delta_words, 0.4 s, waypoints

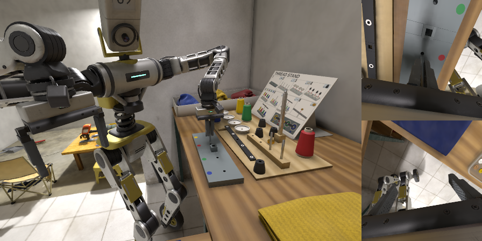R -233 170 305, 0 100 0, -61 0 -79, 110. L 100 330 685, 0 100 0, -100 0 -8, 7. Base. Camera 1208, -3 35 93, 100 9 0

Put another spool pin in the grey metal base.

R right 0 L right 1 down 7 near 6 close 7 B500500500
